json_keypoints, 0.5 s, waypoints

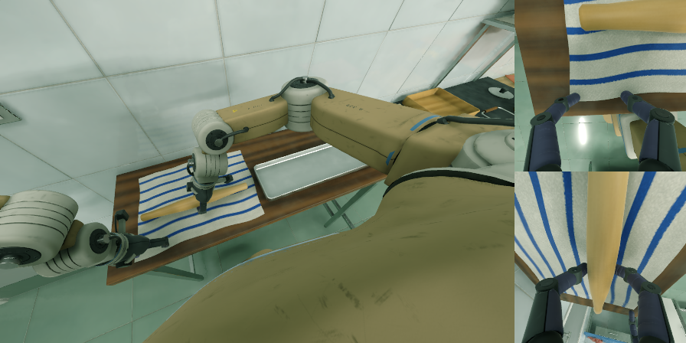R 386 10 35, 22 31 -92, -97 17 -18, 32, tips 0 -24 145, 0 25 145. L 313 178 26, 17 -3 -98, -17 -98 0, 62, tips 0 40 146, 0 -39 146. Base. Camera 80 -36 553, 49 -29 -82, -51 -86 0
{"right": {"points": [359.0, -27.5, 145.5, 411.1, 5.3, 39.2, 360.4, 14.2, 30.0], "thumb": [0.0, -23.9, 145.0], "index": [0.0, 25.0, 145.5]}, "left": {"points": [292.4, 181.3, 144.0, 305.7, 137.2, 25.9, 320.0, 217.9, 25.8], "thumb": [0.0, 39.5, 146.1], "index": [0.0, -39.0, 146.3]}, "base": [0.0, 0.0, 0.000]}

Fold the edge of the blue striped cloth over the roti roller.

{"right": {"points": [360.5, -31.1, 133.3, 415.5, 1.3, 27.8, 360.8, 10.8, 17.3], "thumb": [0.0, -27.5, 145.2], "index": [0.0, 28.2, 145.6]}, "left": {"points": [293.5, 180.7, 128.2, 305.8, 136.9, 9.8, 319.9, 218.1, 9.9], "thumb": [0.0, 40.7, 146.4], "index": [0.0, -39.2, 146.2]}, "base": [-0.1, -0.4, 0.000]}
